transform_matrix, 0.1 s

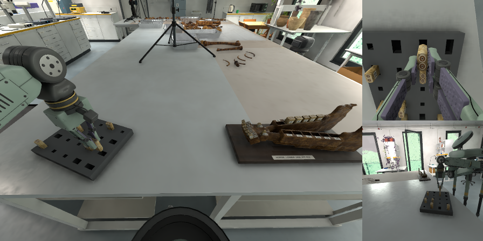R 520 291 102, 0 0 -100, -93 36 0, 14. Base. Head -1 43. Camera 239 -1 451, 73 -1 -68, -1 -100 0
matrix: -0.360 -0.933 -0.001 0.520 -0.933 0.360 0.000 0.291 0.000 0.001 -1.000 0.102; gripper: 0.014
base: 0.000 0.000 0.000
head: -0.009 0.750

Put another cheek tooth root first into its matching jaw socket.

matrix: -0.360 -0.933 -0.001 0.520 -0.933 0.360 0.000 0.291 0.000 0.001 -1.000 0.123; gripper: 0.009
